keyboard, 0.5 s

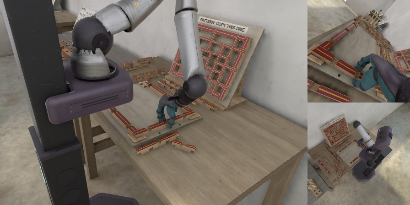R 63 528 760, -2 100 2, -54 -3 84, 33, tips 15 21 124, 24 70 126, 7 70 125, -10 40 66, -22 40 60. Base. Camera 1377, 1 50 87, 100 -3 0

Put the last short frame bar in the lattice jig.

> a21 r32 w94 x2
